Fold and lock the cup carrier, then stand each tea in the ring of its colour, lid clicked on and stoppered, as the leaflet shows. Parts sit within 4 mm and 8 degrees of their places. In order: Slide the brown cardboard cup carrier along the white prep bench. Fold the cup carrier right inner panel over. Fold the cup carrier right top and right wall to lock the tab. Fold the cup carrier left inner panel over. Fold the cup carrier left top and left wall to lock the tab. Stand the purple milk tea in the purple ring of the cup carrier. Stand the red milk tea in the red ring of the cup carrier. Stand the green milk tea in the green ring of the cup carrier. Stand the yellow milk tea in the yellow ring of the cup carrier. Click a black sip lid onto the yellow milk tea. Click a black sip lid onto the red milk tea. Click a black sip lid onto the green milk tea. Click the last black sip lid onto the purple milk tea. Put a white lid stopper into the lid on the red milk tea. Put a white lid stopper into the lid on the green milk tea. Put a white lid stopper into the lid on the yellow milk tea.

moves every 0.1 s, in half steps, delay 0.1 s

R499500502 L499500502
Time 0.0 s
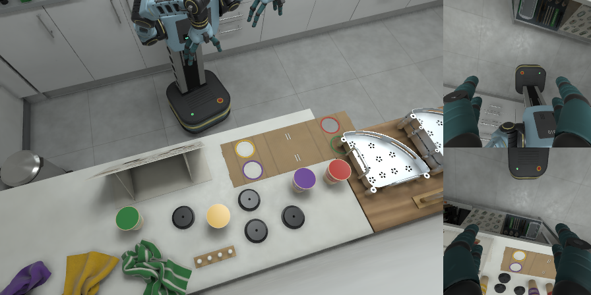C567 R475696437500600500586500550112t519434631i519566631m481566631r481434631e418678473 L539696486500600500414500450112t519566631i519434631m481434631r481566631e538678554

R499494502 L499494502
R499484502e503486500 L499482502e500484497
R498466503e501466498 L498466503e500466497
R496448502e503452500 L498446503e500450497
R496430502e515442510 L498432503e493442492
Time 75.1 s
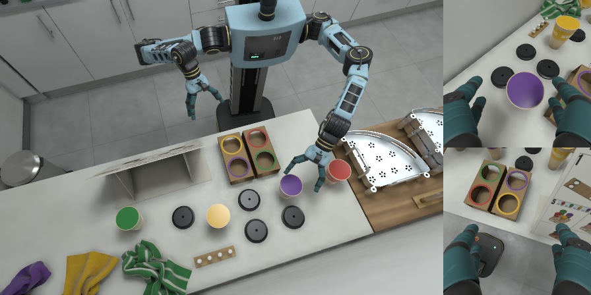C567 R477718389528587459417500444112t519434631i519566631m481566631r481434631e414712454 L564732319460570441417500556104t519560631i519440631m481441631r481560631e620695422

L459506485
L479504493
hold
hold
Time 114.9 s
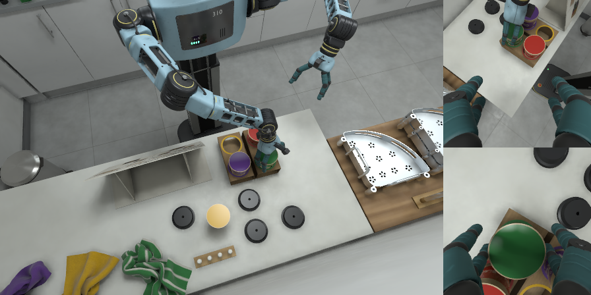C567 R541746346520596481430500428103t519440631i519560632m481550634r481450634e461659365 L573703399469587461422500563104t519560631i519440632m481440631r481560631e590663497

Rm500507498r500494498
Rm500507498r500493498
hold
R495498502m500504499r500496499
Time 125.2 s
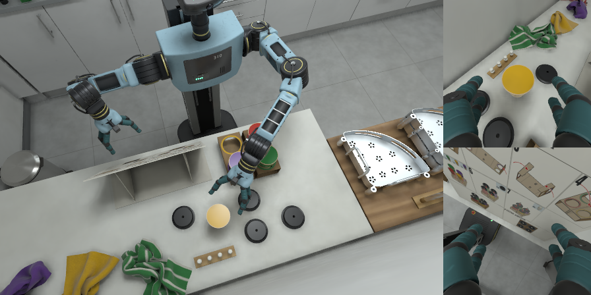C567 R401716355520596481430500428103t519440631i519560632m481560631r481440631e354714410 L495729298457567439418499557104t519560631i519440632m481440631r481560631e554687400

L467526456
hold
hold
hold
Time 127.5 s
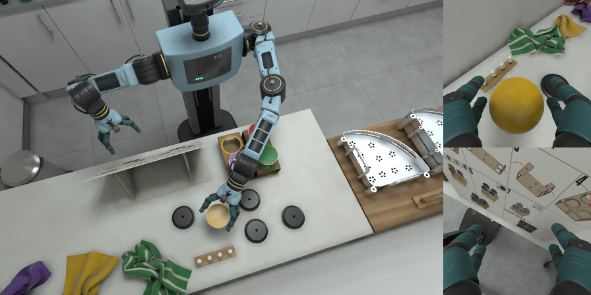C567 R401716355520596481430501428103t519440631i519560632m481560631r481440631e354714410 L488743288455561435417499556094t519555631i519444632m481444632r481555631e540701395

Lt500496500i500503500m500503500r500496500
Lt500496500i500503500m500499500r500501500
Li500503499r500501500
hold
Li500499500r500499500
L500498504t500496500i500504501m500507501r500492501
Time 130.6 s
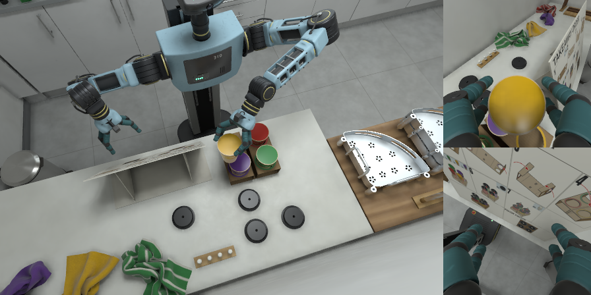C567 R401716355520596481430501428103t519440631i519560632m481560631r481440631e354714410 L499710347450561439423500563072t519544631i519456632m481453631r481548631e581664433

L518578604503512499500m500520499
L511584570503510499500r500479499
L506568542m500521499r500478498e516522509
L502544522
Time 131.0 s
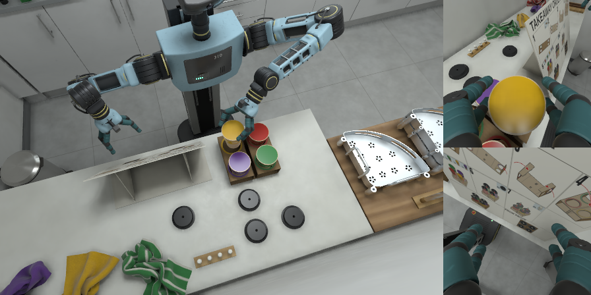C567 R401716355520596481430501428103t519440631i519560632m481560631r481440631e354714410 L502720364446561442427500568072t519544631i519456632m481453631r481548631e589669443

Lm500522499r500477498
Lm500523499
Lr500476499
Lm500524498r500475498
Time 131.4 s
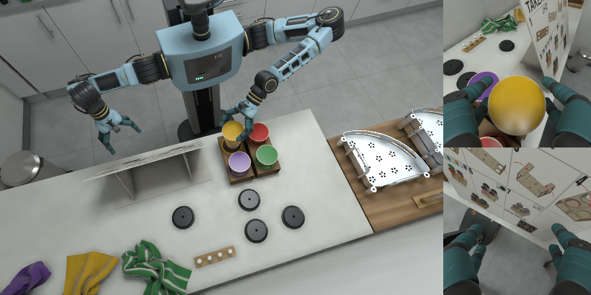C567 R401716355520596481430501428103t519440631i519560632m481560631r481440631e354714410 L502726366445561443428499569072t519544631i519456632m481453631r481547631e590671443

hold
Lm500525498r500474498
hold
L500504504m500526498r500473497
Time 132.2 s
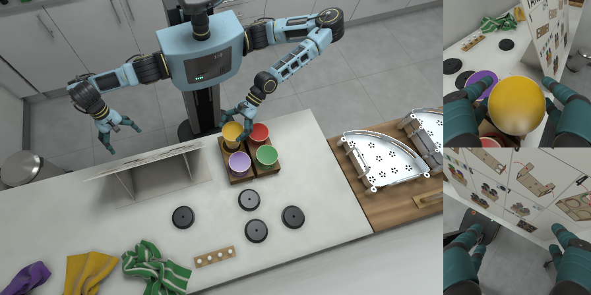C567 R401716355520596481430501428103t519440631i519560632m481560631r481440631e354714410 L502728366445562443428499569072t519544631i519456632m481453631r481547631e590672442

L497570505m500529497r500470497
L500562504m500530497
L500548504r500469496
L500534504t500510500i500490499m500521501r500479501
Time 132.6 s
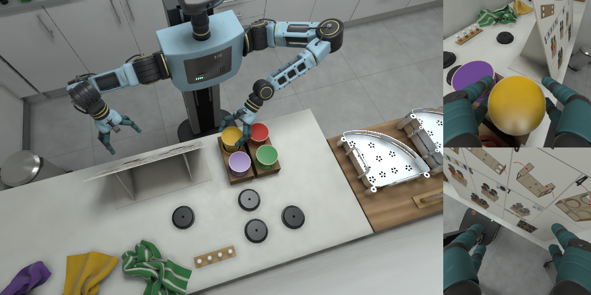C567 R401716355520596481430501428103t519440631i519560632m481560631r481440631e354714410 L501739367445562444428499569072t519544631i519456632m481453631r481547631e592680438

L500520504t500516500i500484499m500513504r500486504
Lm500511505r500489505
Li500491500m500509504r500491504
Lm500507503r500494503
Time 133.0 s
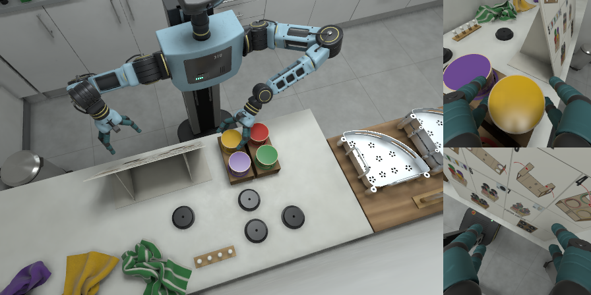C567 R401716355520596481430501428103t519440631i519560632m481560631r481440631e354714410 L501744367445561443428499569098t519558631i519444631m481451633r481547633e592684437

Lm500505501r500496501
Lm500504501r500499500
Lm500501500r500501499
Lm500499499r500503499
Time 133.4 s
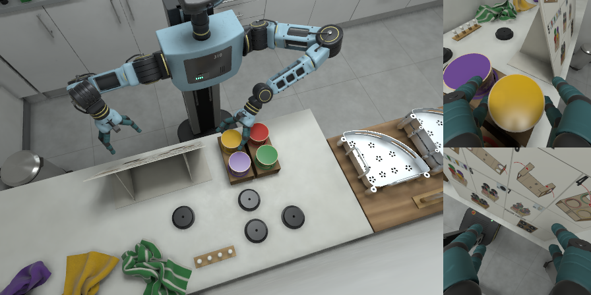C567 R401716355520596481430501428103t519440631i519560632m481560631r481440631e354714410 L501744367445562443428499569104t519560631i519440631m481450635r481548635e592684437

Lm500497499r500505499
Lm500496498r500508498
Lm500493498r500509497
Lm500493498
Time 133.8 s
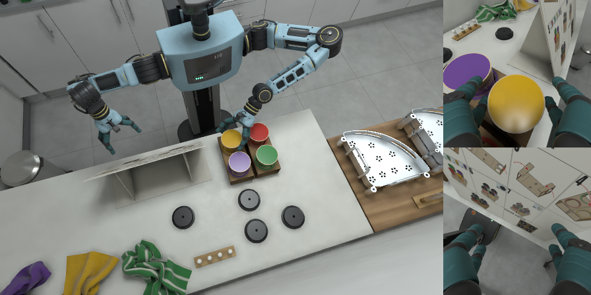C567 R401716355520596481430501428103t519440631i519560632m481560631r481440631e354714410 L501744367445562444428499569104t519560631i519440631m481447633r481554633e592684437

Lm500494498r500505498
hold
hold
hold
Lm500499500
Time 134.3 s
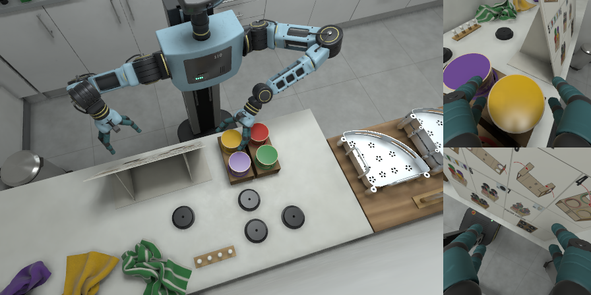C567 R401716355520596481430501428103t519440631i519560632m481560631r481440631e354714410 L501744367445562444428499569104t519560631i519440631m481440631r481560631e592684437

L502500501
hold
L500500500
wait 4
Lt500493500i500506500m500506500r500494500
L499500502t500487500i500512500m500512500r500488500
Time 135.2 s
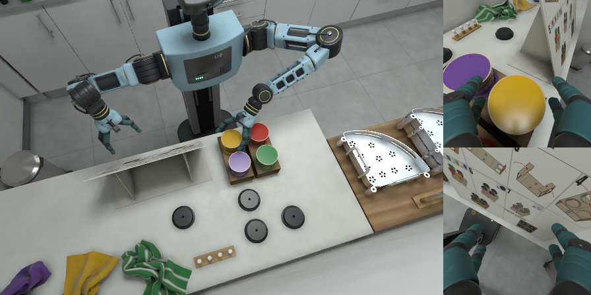C567 R401716355520596481430501428103t519440631i519560632m481560631r481440631e354714410 L501744366445562444428499569104t519560631i519440631m481440631r481560631e592684436

Lt500487500r500488500
Lt500495500i500511500m500511500r500489500
L501498503t500495500i500504500m500504500r500495500
Li500504500m500499500r500499500
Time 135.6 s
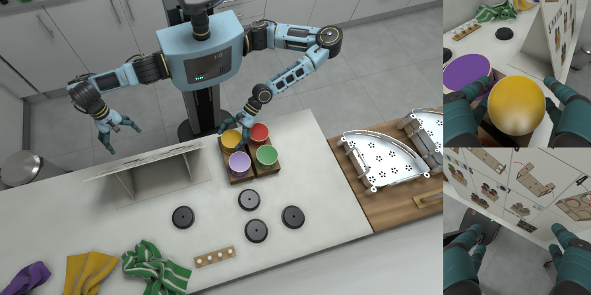C567 R401716355520596481430501428103t519440631i519560632m481560631r481440631e354714410 L501744366445562444428499569079t519547631i519452631m481451631r481548631e592684436

Li500503500m500504500r500495500
Lt500495500i500508500m500510500r500490500
Lt500492500i500513500m500516500r500484500
hold
Lt500503500i500496500m500505500r500496500
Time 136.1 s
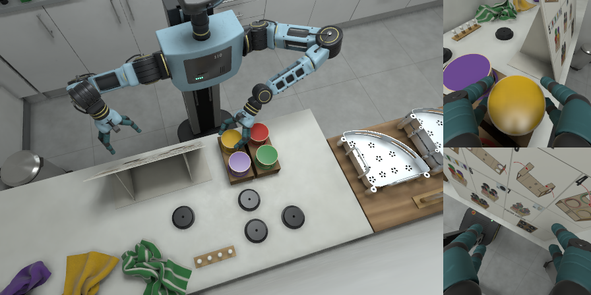C567 R401716355520596481430501428103t519440631i519560632m481560631r481440631e354714410 L501744366445562444428499569065t519541631i519460631m481452631r481547631e592684436

L503496504m500506500r500496500
L503494502m500507500r500495500
L504494500m500508500r500494500
L504496500m500509500r500493500
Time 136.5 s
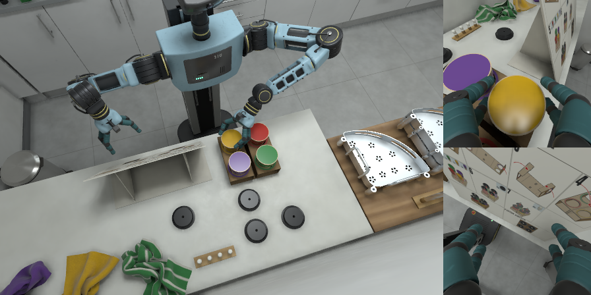C567 R401716355520596481430501428103t519440631i519560632m481560631r481440631e354714410 L501744366445562444428499569069t519543631i519457631m481452631r481548631e592684436

L503500502r500492500
Lm500510500r500491500
Lr500490501
Lt500507500i500493499m500504501r500496501
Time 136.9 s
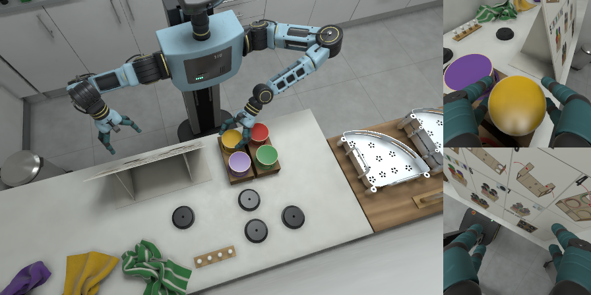C567 R401716355520596481430501428103t519440631i519560632m481560631r481440631e354714410 L502744366445562444428499569071t519544631i519456631m481452631r481548630e592684436

Lt500517500i500484500m500492502r500507502
Lt500515500m500490502r500509502
L501500503m500489501r500510501
Lm500493499r500507499
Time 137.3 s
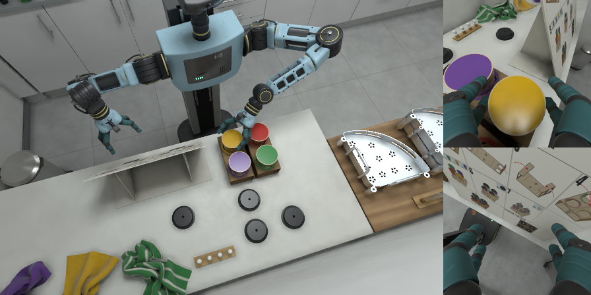C567 R401716355520596481430501428103t519440631i519560632m481560631r481440631e354714410 L502744366445562443428499569097t519557631i519444632m481447632r481553632e592684437

hold
hold
hold
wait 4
L501482503e495478504
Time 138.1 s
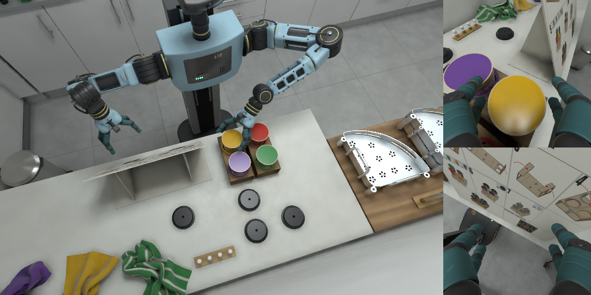C567 R401716355520596481430501428103t519440631i519560632m481560631r481440631e354714410 L502744366445562444428499569103t519560631i519440631m481440631r481560631e592684436

L503466499t500499500i500501500m500501500r500499500e489458508
L506454481506502494500t500496501i500506501m500506501r500494501e473428499
L515454453512502486500t500498500i500503500m500503500r500497500e460422482
L526460412518502480500t500496501i500505501m500505501r500495501e449436456
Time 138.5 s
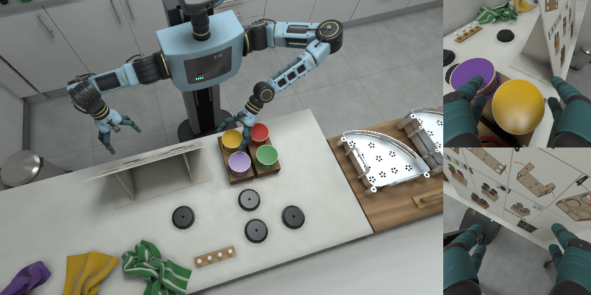C567 R401716355520596481430501428103t519440631i519560632m481560631r481440631e354714410 L502740365446563445428499570099t519558631i519442632m481443632r481558632e591679437

L534470377523500476500t500501500i500499500m500499500r500501500
L538478354524498477500t500500499i500499499m500499499r500501499
L540484346525496480500t500501499
L539492343524492481500
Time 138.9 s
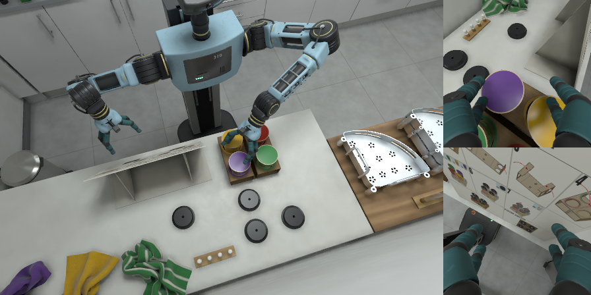C567 R401716355520596481430501428103t519440631i519560632m481560631r481440631e354714410 L508736346455575452428500569097t519557631i519443632m481444632r481557631e583672429

L541504344520488484500
L540524346518482485500e403542398
L538546354515478485500
L533578379511478488500
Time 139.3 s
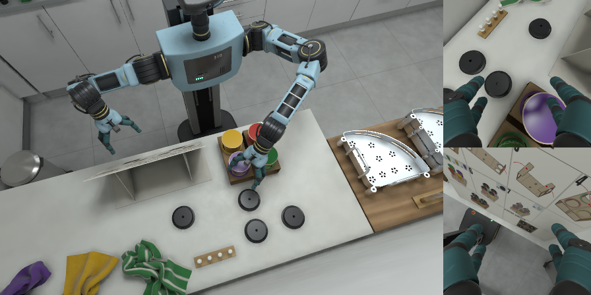C567 R401716355520596481430500428103t519440631i519560632m481560631r481440631e354714410 L514737322464584460424498565098t519557631i519443631m481443631r481557631e572678413

L526602409508480490500
L518606443504484493500
L512590470
L506560490
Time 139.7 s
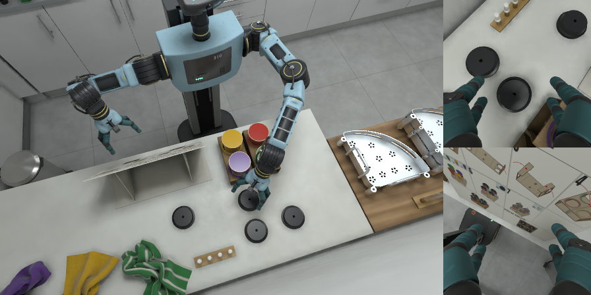C567 R401716355520596481430501428103t519440631i519560632m481560631r481440631e354714410 L517751307471588462418498558098t519557631i519443631m481443631r481557631e558688401

L503534499499496497500
hold
hold
hold
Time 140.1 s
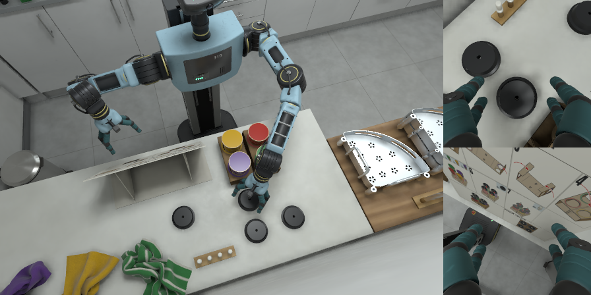C567 R401716355520596481430501428103t519440631i519560632m481560631r481440631e354714410 L518757306473588461417499556098t519557631i519443631m481443631r481557631e556693399

hold
L503512504
L502524505
L502536505
L500540504
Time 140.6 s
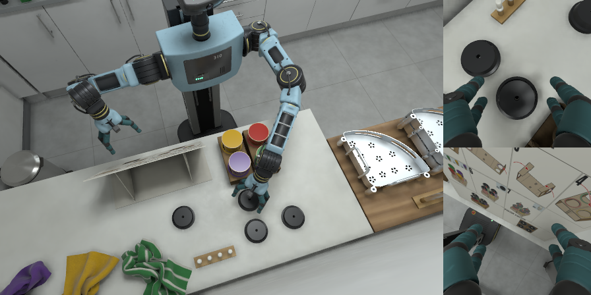C567 R401716355520596481430501428103t519440631i519560632m481560631r481440631e354714410 L518758306473588461417500556098t519557631i519443631m481443631r481557631e556693399

L500540504
L501538503t500493500i500507500m500507500r500493500
L501528503t500487500i500513500m500513500r500487500
Lt500487500i500513500m500513500r500487500
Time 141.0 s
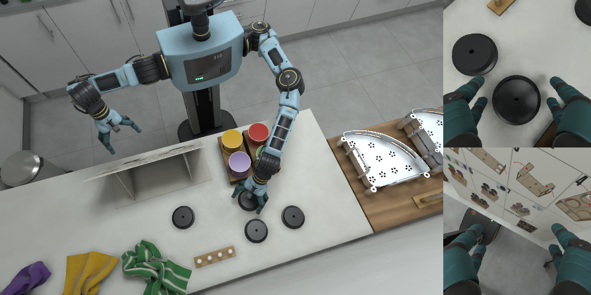C567 R401716355520596481430501428103t519440631i519560632m481560631r481440631e354714410 L518764307473588461417500556096t519556631i519444631m481444631r481556631e555697399

Lt500487500i500512500m500513500r500487500
L501502503t500497500i500504500m500504500r500496500
Lt500494500i500510500m500510500r500490500
Lt500491499i500516499m500518499r500482499
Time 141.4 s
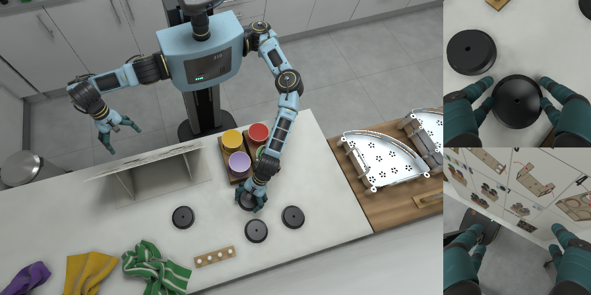C567 R401716355520596481430501428103t519440631i519560632m481560631r481440631e354714410 L518767307473588461417500556067t519541631i519457631m481456631r481544631e555698399

Lt500487499i500520498m500522498r500478498
hold
Lt500505501i500492501m500506500r500494500
Lr500493500
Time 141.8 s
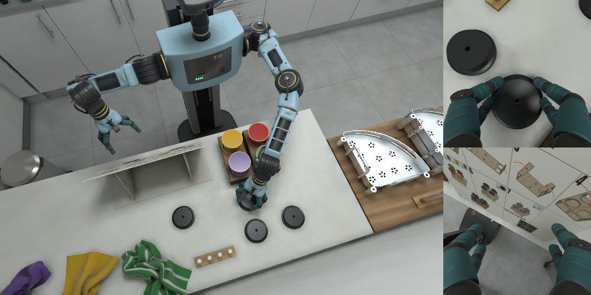C567 R401716355520596481430501428103t519440631i519560632m481560631r481440631e354714410 L518767307473588461417500556039t519530630i519475630m481457631r481543631e555698399

Lm500508500r500492500
Li500494500m500509500r500491500
Lm500510500r500490500
Lm500511500r500489500
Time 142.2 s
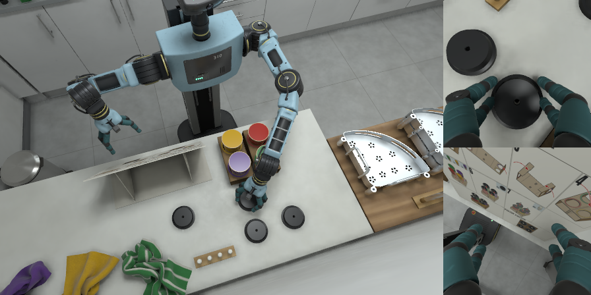C567 R401716355520596481430501428103t519440631i519560632m481560631r481440631e354714410 L518767307473588461417500556060t519538631i519462631m481457631r481543631e555698399

Lm500512500r500488500
Lm500513500r500487500
L503496504m500514500
L503478504r500486500
L502452505m500515499r500485499
L499412511499504502500m500516499r500484499
L496378523499508502500m500517499r500483499e522426519
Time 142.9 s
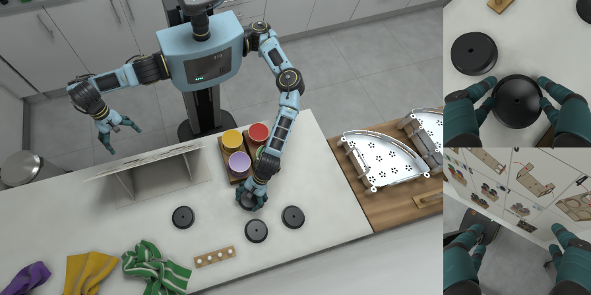C567 R401716355520596481430501428103t519440631i519560632m481560631r481440631e354714410 L518763307473588461417500556060t519538631i519462631m481457631r481543631e556697399

L492356544497512501500m500518499r500482499e537412532
L485348567496516503500m500519498r500481498e552408547
L480362597496520503500r500480498e564414561
L475382623498524503500m500520498r500479498e571422574
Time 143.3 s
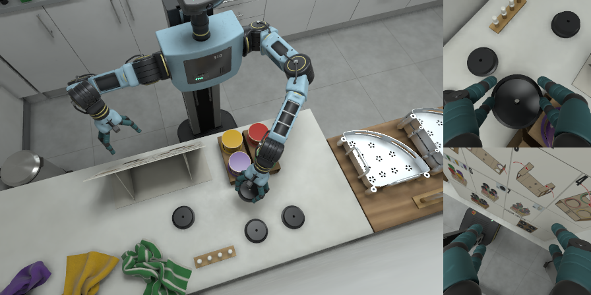C567 R401716355520596481430501428103t519440631i519560632m481560631r481440631e354714410 L516742313471587461420500561060t519538631i519462631m481457631r481543631e561684403

L471414646498524503500m500521498r500478498e574432585
L467440662501522503500m500522497r500477497e571442590
L466468671m500523497e564450591
L468488677504510500500m500524497r500476497e555458590
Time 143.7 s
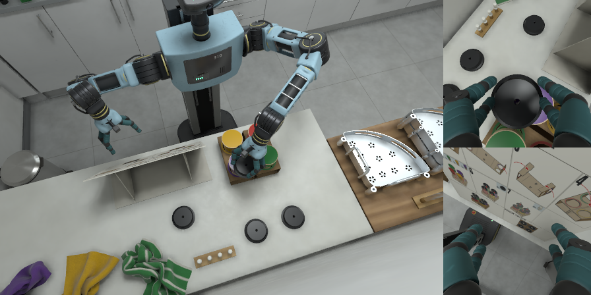C567 R401716355520596481430501428103t519440631i519560632m481560631r481440631e354714410 L512729334465586463428501569060t519538631i519462631m481457631r481543631e572673416

L469506675505504498500m500525496r500475497e545462584
L473518668506500497500r500474496e532466578
L478526639506498497500m500526496r500473496e521474557
L485528606506496497500m500527496r500472496e512482541
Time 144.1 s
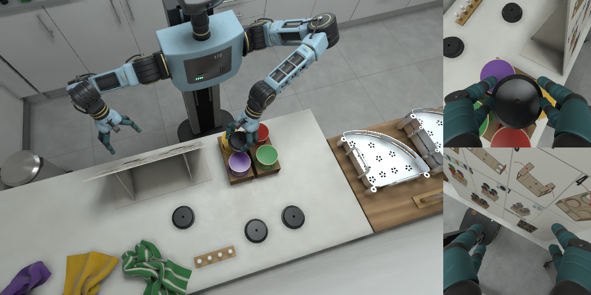C567 R401716355520596481430501428103t519440631i519560632m481560631r481440631e354714410 L507729360466587464429501570060t519538631i519462631m481457631r481543631e580666429

L491522566m500528495r500471495e504490521
hold
Lm500529494r500470494
Lm500530494r500469494
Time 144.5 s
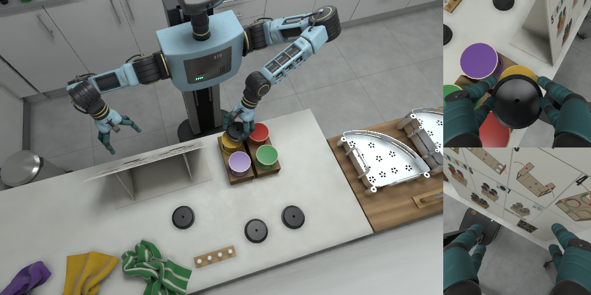C567 R401716355520596481430501428103t519440631i519560632m481560631r481440631e354714410 L506733370467588466428500569060t519538631i519462631m481457631r481543631e581663435

Lm500531494r500468494
Lm500532494r500467494
L501500503m500533493r500467493
L492504493m500534493r500466493
L480506482m500534492r500465492
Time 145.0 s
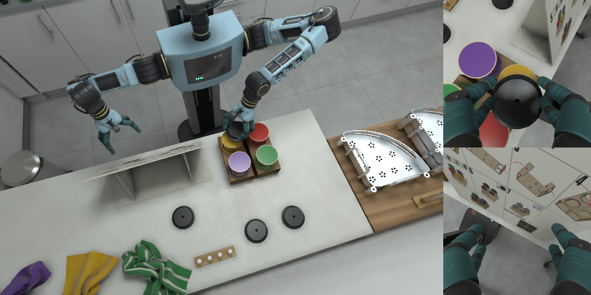C567 R401716355520596481430501428103t519440631i519560632m481560631r481440631e354714410 L506733370467588466428500569060t519538631i519462631m481457631r481543631e581663435

L471510475m500535492r500464492
L469514474m500536492
L478518481m500537491r500463491
L488520489r500462491
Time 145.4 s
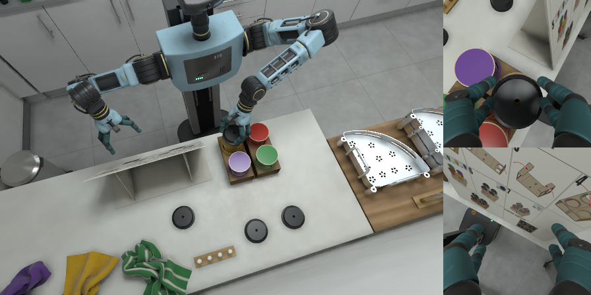C567 R401716355520596481430501428103t519440631i519560632m481560631r481440631e354714410 L501735366467588466428500569060t519538631i519462631m481457631r481543631e578663430

L497520498m500538490r500461490
L499520502m500539490
L501520503r500460490
L499522502m500540490
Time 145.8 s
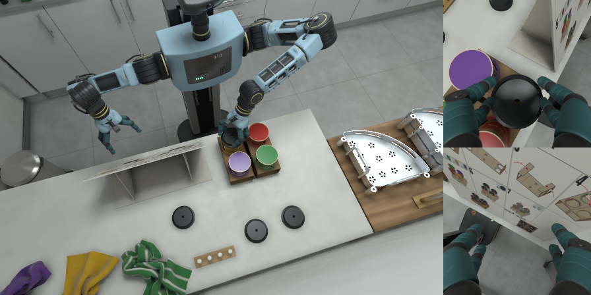C567 R401716355520596481430501428103t519440631i519560632m481560631r481440631e354714410 L500738365467588466428500569060t519538631i519462631m481457631r481543631e576663427

Lr500459490
L501510503m500541490
Lm500542489r500459489
Lr500458489
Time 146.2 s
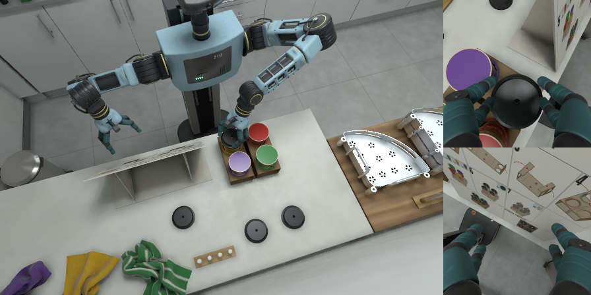C567 R401716355520596481430501428103t519440631i519560632m481560631r481440631e354714410 L500739365467588466428500569060t519538631i519462631m481457631r481542631e576664426

Lm500543489
Lr500457489
Lm500544489
L502514501m500544488r500456488
L500518500m500545488
L500524500
L500526500
L500528500
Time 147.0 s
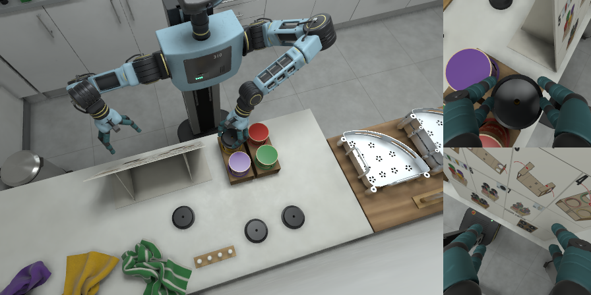C567 R401716355520596481430501428103t519440631i519560632m481560631r481440631e354714410 L500739365467588466428500569060t519538631i519462631m481457631r481542631e576664426

hold
hold
Lr500456488
hold
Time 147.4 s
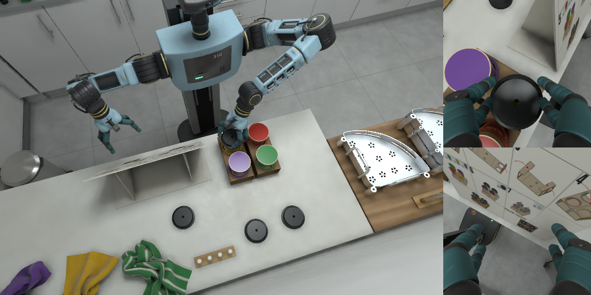C567 R401716355520596481430501428103t519440631i519560632m481560631r481440631e354714410 L500740365468588466428501570060t519538631i519462631m481457631r481542631e576664425

hold
L502516501e496500495
L502510501e498498499
L503504502e501498503
L503498502t500508500i500493500m500540492r500462492e503498504
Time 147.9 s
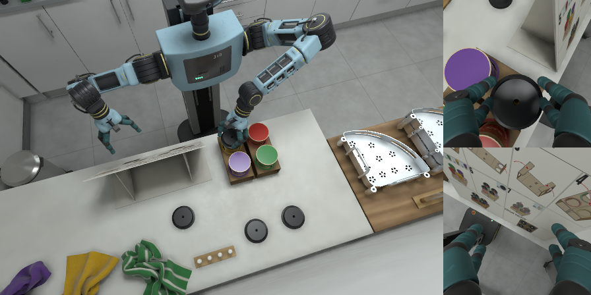C567 R401716355520596481430501428103t519440631i519560632m481560631r481440631e354714410 L500740365468588466428500570060t519538631i519462631m481457631r481542631e576664426

Lt500519500i500481500m500529500r500473500
L503496504m500526501r500475501
Lm500523501r500478501
Lm500520501r500480501
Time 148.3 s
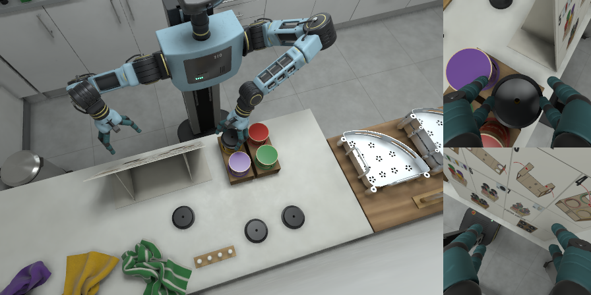C567 R401716355520596481430501428103t519440631i519560632m481560631r481440631e354714410 L500739365468588466428500569092t519555632i519446631m481457633r481542633e576663426

Lm500518501r500484501
Lm500515501r500487501
Lm500512500r500490500
Lm500509500r500493500
Lm500507500r500495500
Lm500504500r500498499
Lm500501499r500501499
Lm500499499r500503499
Lm500496499r500506499
Lm500494499r500508498
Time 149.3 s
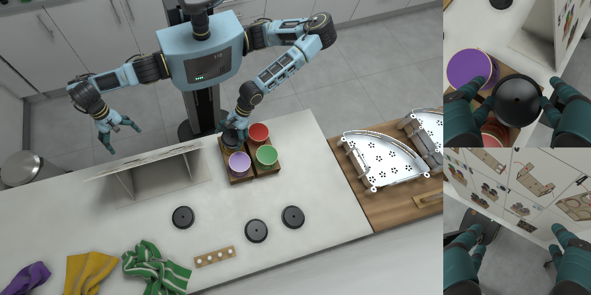C567 R401716355520596481430501428103t519440631i519560632m481560631r481440631e354714410 L500739365467588466428500569097t519557631i519443631m481456633r481544634e576663426

L501502503m500492499r500510498
Lm500490498r500510498
Lm500490498r500507499
Lm500491498
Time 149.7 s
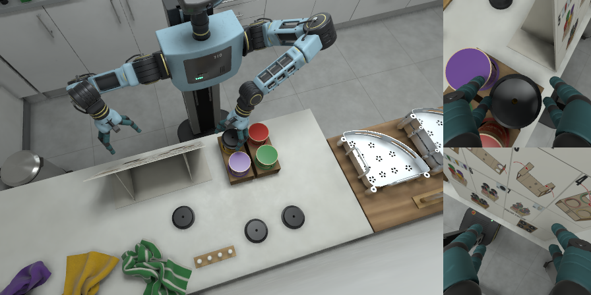C567 R401716355520596481430501428103t519440631i519560632m481560631r481440631e354714410 L500739365467588466428500569097t519557631i519443631m481450633r481553632e576663426

hold
Lm500498500
L501496503
L502482501m500501500
